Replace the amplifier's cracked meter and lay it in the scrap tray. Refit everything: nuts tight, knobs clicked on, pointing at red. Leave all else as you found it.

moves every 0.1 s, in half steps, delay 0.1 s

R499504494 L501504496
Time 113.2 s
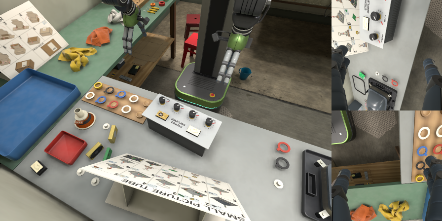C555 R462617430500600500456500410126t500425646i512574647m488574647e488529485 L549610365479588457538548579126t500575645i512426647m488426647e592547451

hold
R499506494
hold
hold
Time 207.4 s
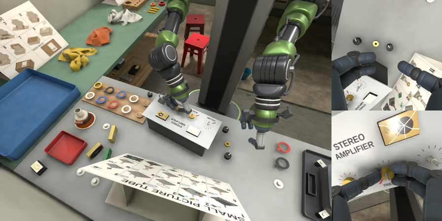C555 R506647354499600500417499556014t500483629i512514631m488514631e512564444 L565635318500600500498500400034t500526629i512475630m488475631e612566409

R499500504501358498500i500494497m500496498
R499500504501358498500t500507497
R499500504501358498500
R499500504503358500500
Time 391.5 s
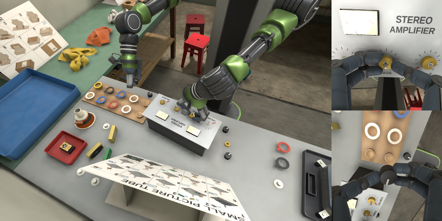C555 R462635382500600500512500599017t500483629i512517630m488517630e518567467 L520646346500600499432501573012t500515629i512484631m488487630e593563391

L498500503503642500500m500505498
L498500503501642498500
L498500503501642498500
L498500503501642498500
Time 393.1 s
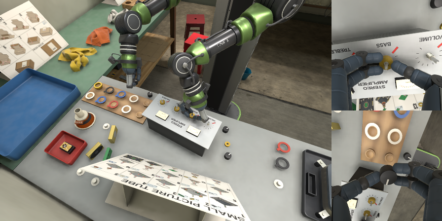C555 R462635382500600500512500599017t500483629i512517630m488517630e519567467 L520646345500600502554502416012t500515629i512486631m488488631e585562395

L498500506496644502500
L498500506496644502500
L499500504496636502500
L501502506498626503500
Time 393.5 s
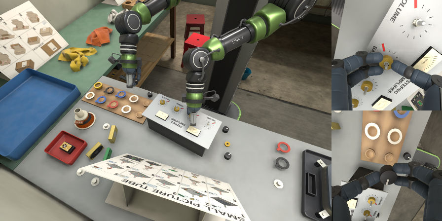C555 R462635382500600500512500599017t500483629i512517630m488517630e519567467 L520646345502600502475502403012t500516629i512486631m488488631e598565400

L499500504496598505500
L499500504496560505500
hold
hold
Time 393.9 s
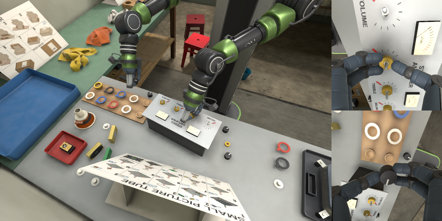C555 R462635382500600500512500599017t500483629i512517630m488517630e518567467 L520646345501600500436501423012t500516629i512486631m488488631e603566402

hold
hold
L500500503499498502500t500496498i500503498m500502498
L500500503499490502500t500501500i500501500m500501500
L500502503500458500500t500502500i500499500m500498500
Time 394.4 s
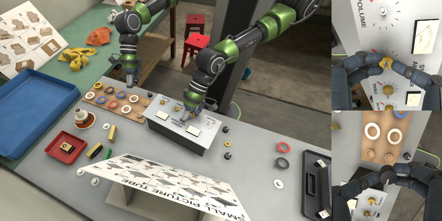C555 R462635382500600500512500599017t500483629i512517630m488517630e518567467 L520646345500600500437500423013t500516629i512485631m488488631e603566402

L500502503500424500500t500503500i500497500m500497500
L500502503498394499500t500503500i500495500m500495500
L499500502497376500500t500505500i500494500m500493500
L497498500497368500500m500494500
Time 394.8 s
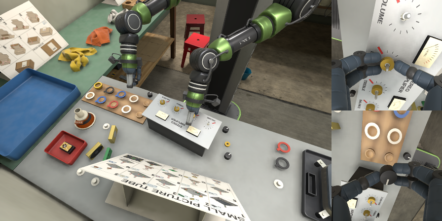C555 R462635382500600500512500599017t500483629i512517630m488517630e518567467 L521647345500600501484501401022t500521630i512481631m488483631e597565400

L497498500497364500500t500504500
L497498500498362499500t500500499
L498500503498362499500t500499500
L499500504500362497500
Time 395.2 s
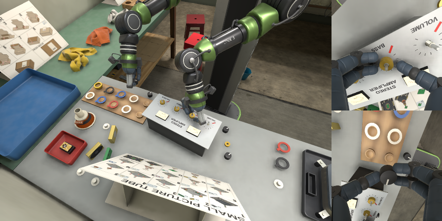C555 R462635382500600500512500599017t500483629i512517630m488517630e518567467 L521647345499600500560501420027t500523629i512479631m488479631e585562395

L499500504501362498500t500499500
L500498503501362498500
L500498503501362498500
L499500504501362498500
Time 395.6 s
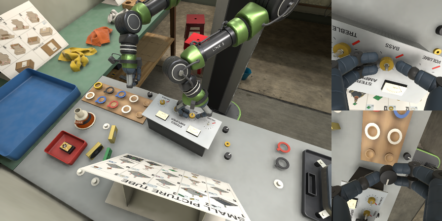C555 R462635382500600500512500599017t500483629i512517630m488517630e518567467 L521647345500600499599500488026t500522629i512479631m488479631e573557387

L499500504503362500500
L499500504502362501500
L499498504502362501500
L499498504502362501500
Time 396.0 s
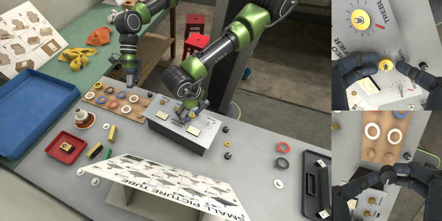C555 R462635382500600500512500599017t500483629i512517630m488517630e519567467 L520647346500600499577500563026t500522629i512479631m488479631e572554381

L499500504502362501500
L498500503502362501500
L498500503499362502500
L498500503499362502500
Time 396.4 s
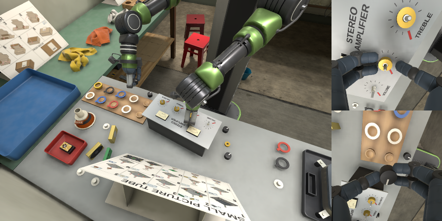C555 R462635382500600500512500599017t500483629i512517630m488517630e519567467 L520646346501600500508500600026t500522629i512479631m488479631e580558381

L500502503499362502500
L500502503500362503500
L499500502500362503500
L499500502499362502500
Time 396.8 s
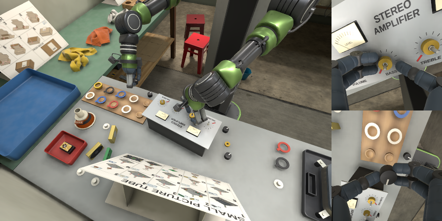C555 R462635382500600500512500599017t500483629i512517630m488517630e518567467 L520647346501600500434500575026t500522629i512479631m488479631e592563389

L499500502497362500500
L499502502496366502500
L496500502496374502500
L497500500496392502500
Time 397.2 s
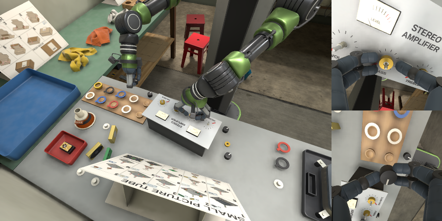C555 R462635382500600500512500599017t500483629i512517630m488517630e518567467 L520647346501600501400501506026t500522629i512479631m488479631e601566399

L497498500496430502500
L498500503496466502500
hold
hold
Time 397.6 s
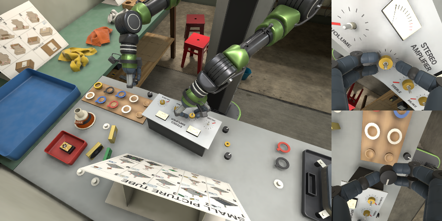C555 R462635382500600500512500599017t500483629i512517630m488517630e518567467 L520646345500600500403500475026t500522629i512479631m488479631e603566401

hold
Lt500498500i500502500m500502500
L500500503500504500500t500495500i500506500m500505500
L500500503500506500500t500495500m500505500
L499500502500506500500t500495500i500506500m500505500
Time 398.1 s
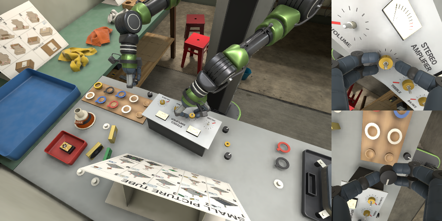C555 R462635382500600500512500599017t500483629i512517630m488517630e518567467 L520646345500600500403500476020t500519629i512482631m488482631e603566401

L498500503500506500500t500495500i500506499m500505500
L498502503500508500500t500497500i500501499m500505500
L499502504500526500500t500501500m500505500
L499502504500552500500t500498499i500503499m500501499
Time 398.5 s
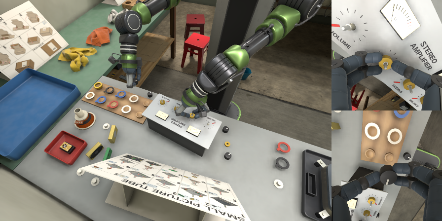C555 R462635382500600500512500599017t500483629i512517630m488517630e518567467 L520646345500600500402500480013t500516630i512484631m488487631e603566401

L499502504500586500500t500496497i500505498m500502498
L499502504500616500500t500493497i500505498m500502498
L499500504500634500500i500505498
L499500504502642501500
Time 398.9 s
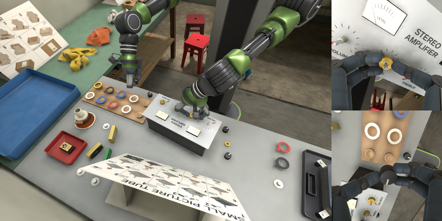C555 R462635382500600500512500599017t500483629i512517630m488517630e518567467 L520647346501600500405501530012t500515629i512485631m488487630e598565395

L498500503502642501500t500494497i500506497m500504498
L498500503502642501500i500507497
L498500503501642498500t500493497i500508497
L498500503501642498500
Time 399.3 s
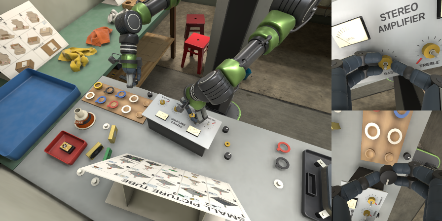C555 R462635382500600500512500599017t500483629i512517630m488517630e518567467 L521647346499600499458501591012t500515629i512484631m488487630e587561386

L498500503501642498500
L498500503501642498500t500494496m500505497
L498500503500642497500
L498500503500644497500
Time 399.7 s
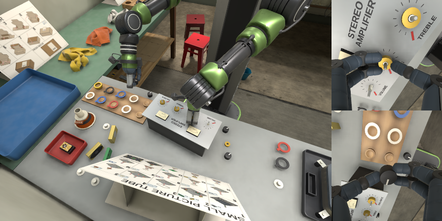C555 R462635382500600500512500599017t500483629i512517630m488517630e518567467 L521647346499600500538501592012t500515629i512485631m488487630e575555380

L498500503500644497500
L496500505500644497500
L496500505498642499500
L498500506498644499500
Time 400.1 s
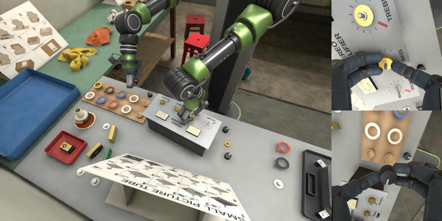C555 R462635382500600500512500599017t500483629i512517630m488517630e519567467 L521647345499600501594500534012t500515629i512485631m488487630e571554383

L498500506498644499500
L498500506496644499500
L498500506496644499500
L498500506496644499500
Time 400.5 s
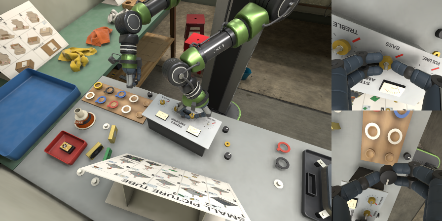C555 R462635382500600500512500599017t500483629i512517630m488517630e519567467 L521647345499600502589501454012t500516629i512486631m488487630e578559391

L498500506496644499500
L499500504497644500500
L499500504496644502500
L499500504496644502500
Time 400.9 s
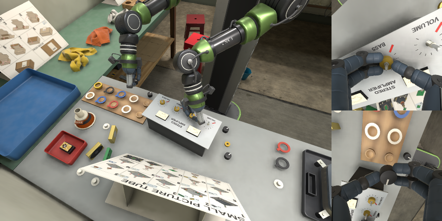C555 R462635382500600500512500599017t500483629i512517630m488517630e519567467 L520647345501600502525502403012t500516629i512486631m488488630e592564398

L499500504496636502500
L498500506498626503500
L499500504498598503500
L498500503496560505500
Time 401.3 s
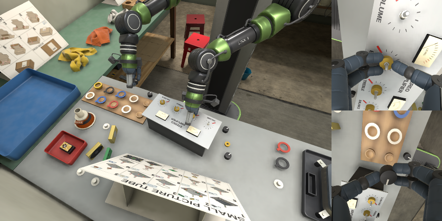C555 R462635382500600500512500599017t500483629i512517630m488517630e518567467 L520647345502600502450502413012t500516629i512486631m488488630e601566402

hold
hold
Lt500494498i500504498m500502500
hold
